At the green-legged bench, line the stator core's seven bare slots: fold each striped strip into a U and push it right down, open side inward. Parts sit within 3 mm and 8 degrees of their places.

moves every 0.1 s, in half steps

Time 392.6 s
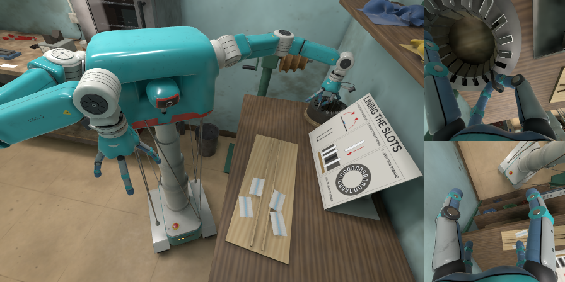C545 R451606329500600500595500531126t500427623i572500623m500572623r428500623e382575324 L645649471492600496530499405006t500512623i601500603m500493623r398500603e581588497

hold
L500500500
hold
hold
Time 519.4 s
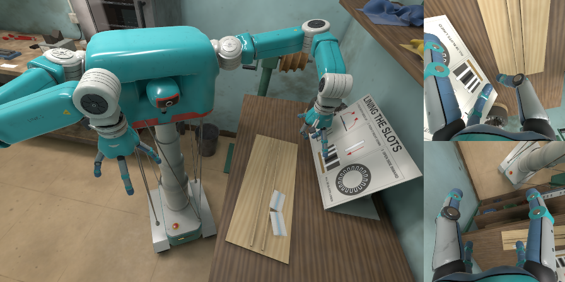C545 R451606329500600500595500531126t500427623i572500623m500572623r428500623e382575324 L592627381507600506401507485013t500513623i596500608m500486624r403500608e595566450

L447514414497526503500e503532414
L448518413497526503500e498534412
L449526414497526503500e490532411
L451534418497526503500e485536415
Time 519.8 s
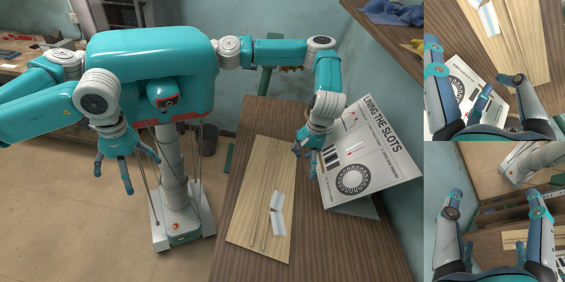C545 R451606329500600500595500531126t500427623i572500623m500572623r428500623e382575324 L581632362505600503400505504013t500513623i596500608m500486624r403500608e595573430

L453542422497526503500
L456554427497526503500
L461564434497526503500
L467576446497526503500
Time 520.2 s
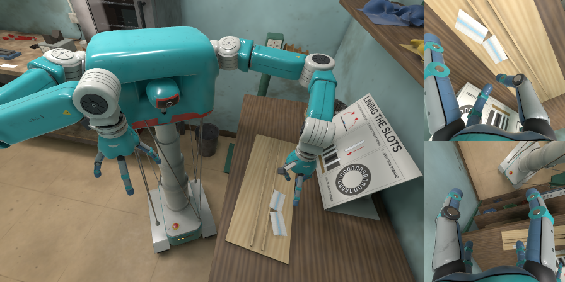C545 R451606329501600500595500531126t500427623i572500623m500572623r428500623e382575324 L571644345503600502403503524013t500513623i596500608m500486624r403500608e590583414

L469580453497526503500
L474574460497524503500
L478564464497520503500
L483550470497516503500
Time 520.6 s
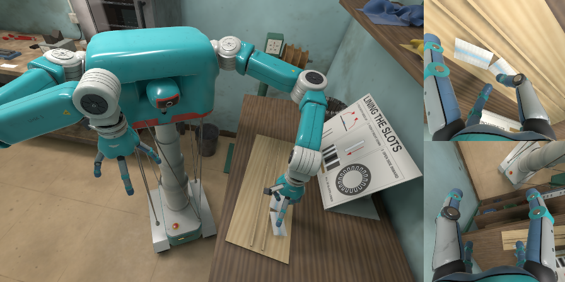C545 R451606329500600500595500531126t500427623i572500623m500572623r428500623e382575324 L566660336501600501408500540013t500513623i596500608m500486624r403500608e584593404

L487538479499512502500
L492522491500508500500
hold
hold
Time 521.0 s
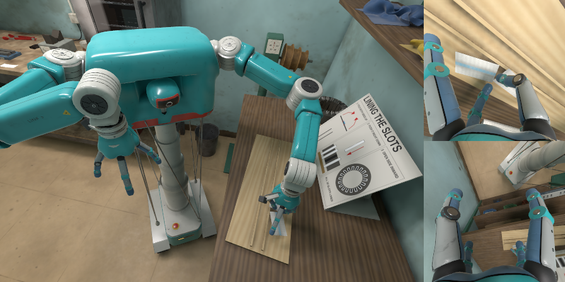C545 R451607328500600500595500531126t500427623i572500623m500572623r428500623e382575324 L564666333500600501411500546013t500513623i596500608m500486624r403500608e581596401

hold
hold
hold
hold
L495508503492496488500
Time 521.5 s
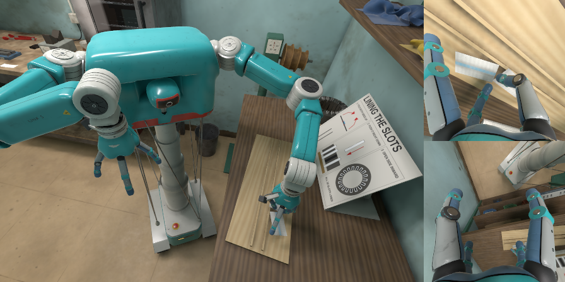C545 R451607329500600500595500531126t500427623i572500623m500572623r428500623e382575324 L564666333500600500411500546013t500513623i596500608m500486624r403500608e581596401

L491518505485494477500
L492518506488498480500
L496512505493500489500
L502508507497500495500
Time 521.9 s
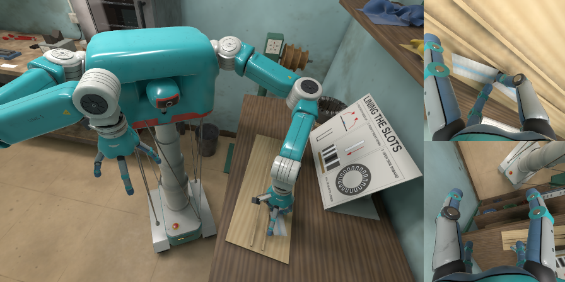C545 R451606329500600500595500531126t500427623i572500623m500572623r428500623e382575324 L563670333513599493411515543013t500513623i596500608m500486624r403500608e581597402

L505504512498500496500
L510502516
L512502517500500497500
L512502517
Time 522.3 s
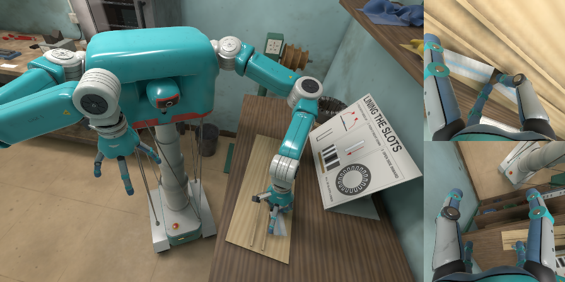C545 R451606329500600500595500531126t500427623i572500623m500572623r428500623e382575324 L565671336516598492411518543013t500513623i596500608m500486624r403500608e583597404

L512502517
L512502517t500501501
L513500519
L508494512503500505500t500503502
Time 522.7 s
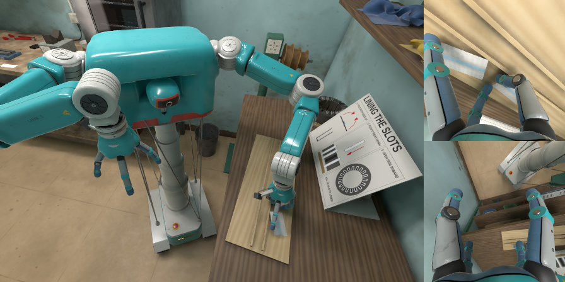C545 R451606329501600500595500531126t500427623i572500623m500572623r428500623e382575324 L567672338516598492411518543012t500511622i596500608m500486624r403500608e585596407

L503484503505500512500
L497472497509498518500
L493466499511498522500
L494476501t500499499
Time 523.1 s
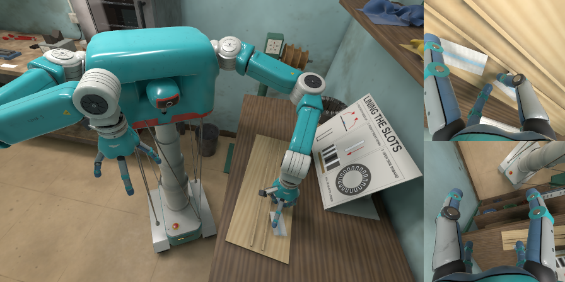C545 R451607329500600500595500531126t500427623i572500623m500572623r428500623e382575324 L567668339506600497410507543014t500514624i596500608m500486624r403500608e585595407

L499488502503500505500
L499496502
hold
hold
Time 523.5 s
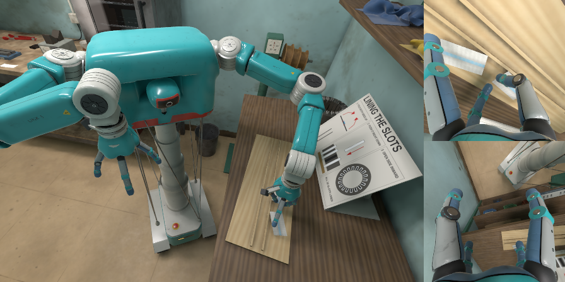C545 R451607329500600500595500531126t500427623i572500623m500572623r428500623e382575324 L566666339501600499410501543013t500513623i596500608m500486624r403500608e585594407

hold
L493514502498504499500
L487530503498506499500
L490530502
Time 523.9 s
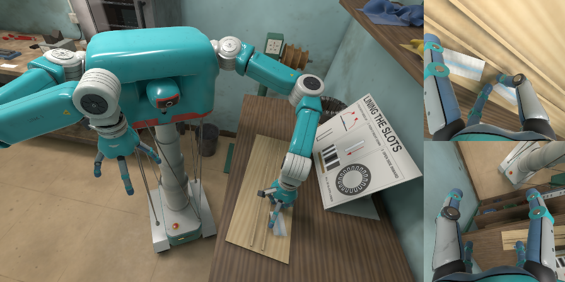C545 R451607329500600500595500531126t500427623i572500623m500572623r428500623e382575324 L565671339502600499411502545013t500513623i596500608m500486624r403500608e584596407

L499520502500502500500
L502508507
L501504511
L507504514500496500500t500501501
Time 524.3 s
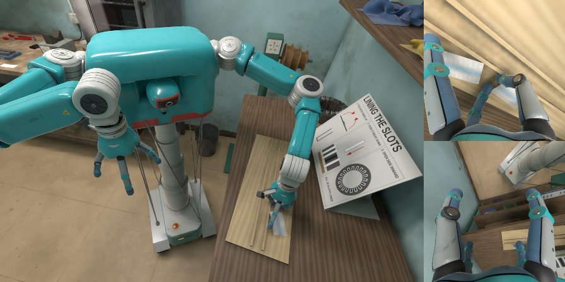C545 R451607329501600500595500531126t500427623i572500623m500572623r428500623e382575324 L565672339502600498411502546012t500512622i596500608m500487623r403500608e584597407

L510504516502494501500t500502501
L513504521502492501500m500499500
L515504526500490500500
L518504528501490498500
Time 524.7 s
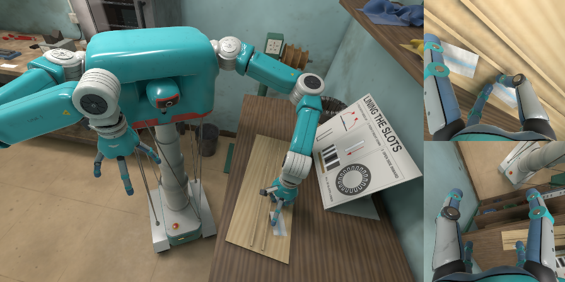C545 R451607329501600500595500531126t500427623i572500623m500572623r428500623e382575324 L567672343501600498408502540012t500512622i596500608m500487623r403500608e586597410

L519504534501492498500t500503502
L521504541501492498500m500499501
L521504546502492501500m500499501
L524504556502492501500t500504502
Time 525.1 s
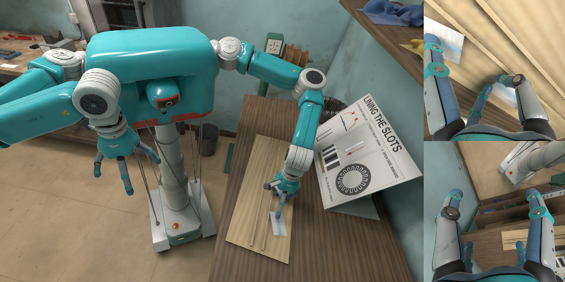C545 R451607329501600500595500531126t500427623i572500623m500572623r428500623e382575324 L571672350501600498406502535012t500512623i596500608m500487623r403500608e589595416

L526504566503494500500
L528504573501496498500t500504502
L529506578
L527506580t500504502
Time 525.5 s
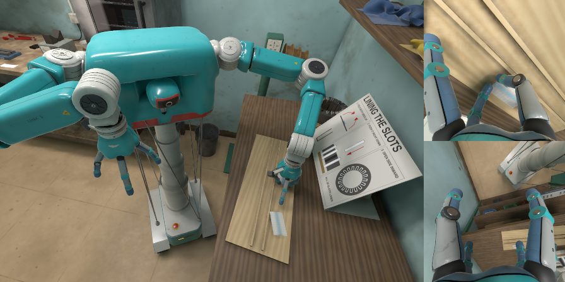C545 R451607329501600500595500531126t500427623i572500623m500572623r428500623e382575324 L576672362502600498405502533013t500513623i596500608m500487623r403500608e594591428

L527506580503498500500
L527506580t500505502
L527506580
L527506580
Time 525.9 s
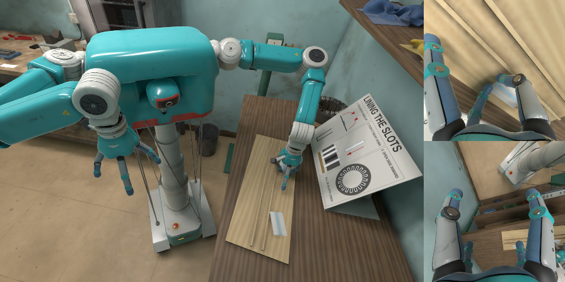C545 R451607329501600500595500531126t500427623i572500623m500572623r428500623e382575324 L582672379502600498405502532013t500513623i596500608m500486623r403500608e597586441

L529506581
L526506581
L526506581502500501500
L527508580m500500499
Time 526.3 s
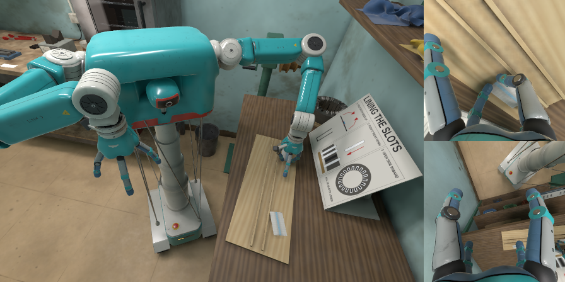C545 R451607329501600500595500531126t500427623i572500623m500572623r428500623e382575324 L588672394501600498405502532014t500514623i596500608m500487623r403500608e597579453

L527508580
L524506572
L521506562
L516506547m500500501
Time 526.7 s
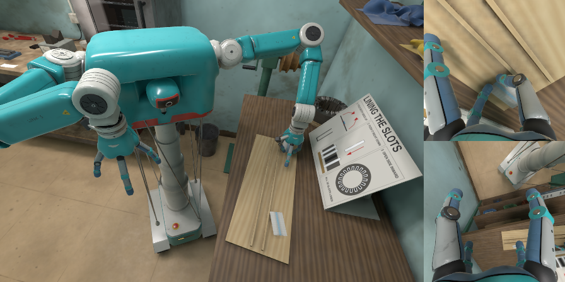C545 R451607329501600500595500531126t500427623i572500623m500572623r428500623e382575324 L592672405501600498405502532013t500513623i596500608m500487622r403500608e595572461

L511506537
L507506526
L505506519t500505502
L504506514
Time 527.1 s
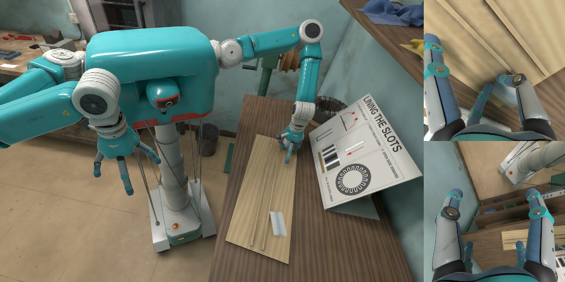C545 R451607329501600500595500531126t500427623i572500623m500572623r428500623e382575324 L593672409501600498405502532012t500513623i596500608m500487623r403500608e594569464

L504506514
L504498511t500505503
L501488508m500498501
L499478504m500499500
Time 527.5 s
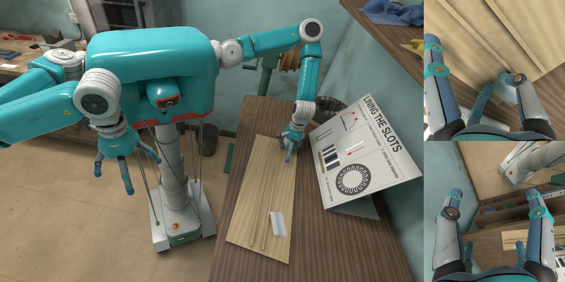C545 R451606329500600500595500531126t500427623i572500623m500572623r428500623e382575324 L594671410501600499405502532018t500517625i596500608m500487623r403500608e594569464

L500470503t500499500
L504476517503500500500t500496498
L512486533506500499500
L515492544508500499500
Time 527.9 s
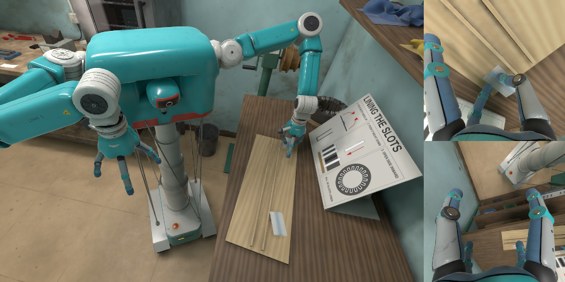C545 R451606329500600500595500531126t500427623i572500623m500572623r428500623e382575324 L595667415502600502405501532015t500514624i596500608m500486623r403500608e592564467

L516492547508500499500
L512494541506500499500
L510496532504500498500
L506496518
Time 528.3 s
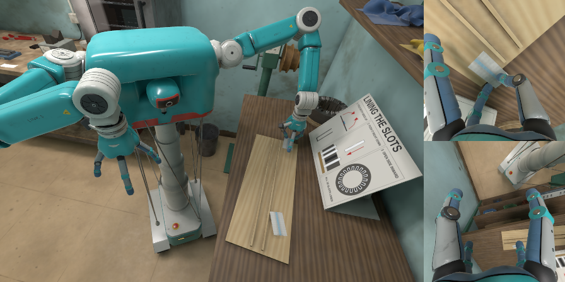C545 R451606329500600500595500531126t500427623i572500623m500572623r428500623e382575324 L598666423503600506405501532014t500514624i596500608m500486623r403500608e590561469

L502496507
L500498503502500501500
hold
L500498500
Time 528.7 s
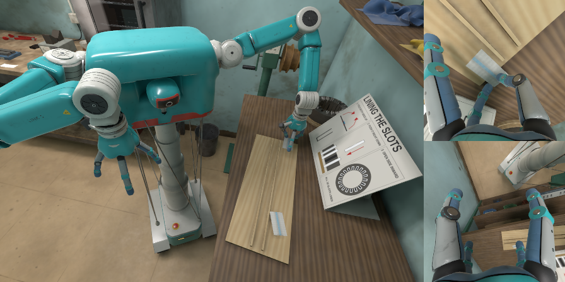C545 R451606329500600500595500531126t500427623i572500623m500572623r428500623e382575324 L598666423502600507405500532014t500514624i596500608m500486623r403500608e590560470

hold
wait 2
Lt500512499i490500507m500493499r498500498
Li486500510
Lt500513499i485500510m500493499
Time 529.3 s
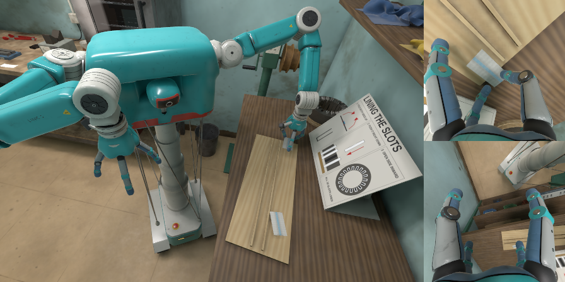C545 R451606329500600500595500531126t500427623i572500623m500572623r428500623e382575324 L598666423502600507405500532029t500524623i587500616m500481622r402500607e590560469

Lt500511500i485500508m500491500
Li484500507m500490501
Li484500506m500489501
Li484500505m500492501
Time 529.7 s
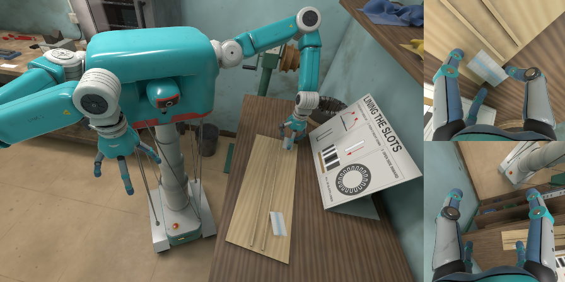C545 R451606329500600500595500531126t500427623i572500623m500572623r428500623e382575324 L598666423502600507405500532049t500533623i568500624m500471623r401500606e590560469

Li486500503
Li490500502
Li492500501
Li493500500m500499500
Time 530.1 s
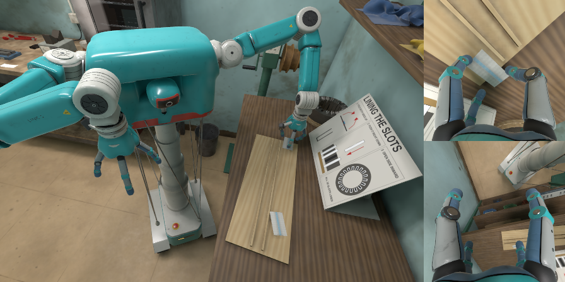C545 R451606329500600500595500531126t500427623i572500623m500572623r428500623e382575324 L598666423502600507405500532052t500533623i556500626m500468623r401500606e590560469

hold
Li499500498
Li495500499
Li494500499
Li493500499
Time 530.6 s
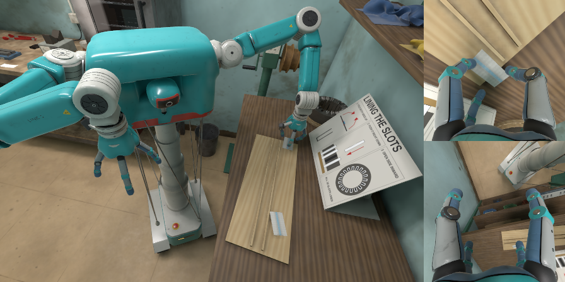C545 R451606329500600500595500531126t500427623i572500623m500572623r428500623e382575324 L598666423502600507405500532053t500533623i547500625m500467623r401500606e590560469

Li494500499
Li495500498
hold
hold
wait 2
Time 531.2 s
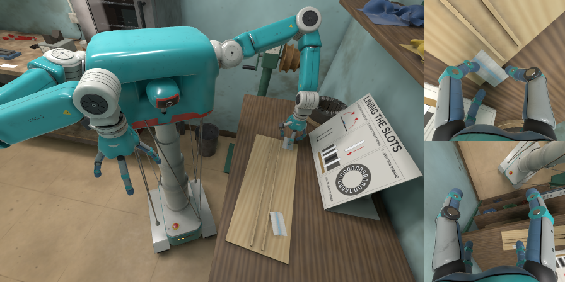C545 R451606329500600500595500531126t500427623i572500623m500572623r428500623e382575324 L598666423502600507405500532053t500533623i541500623m500467623r401500606e590560469

L502506510490502502500
L506514518482502506500
L509516523478502508500
L512516520478502508500
